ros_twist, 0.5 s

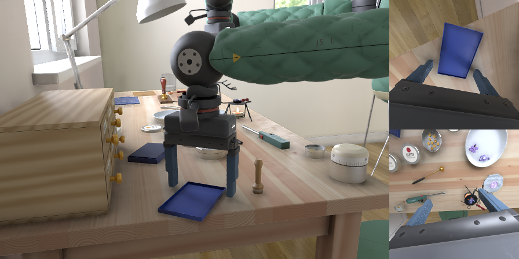R 718 -178 184, 0 0 -100, 0 -100 0, 110. L 941 232 19, 0 0 -100, 71 -70 0, 97. Camera 1127 711 253, -33 -91 -26, -94 35 -2

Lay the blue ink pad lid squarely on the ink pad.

right_twist: {linear: {x: 0.000, y: 0.000, z: 0.000}, angular: {x: 0.00, y: 0.00, z: 0.00}}
right_gripper: {position: 0.110}
left_twist: {linear: {x: 0.000, y: 0.001, z: -0.009}, angular: {x: 0.00, y: 0.00, z: 0.00}}
left_gripper: {position: 0.069}
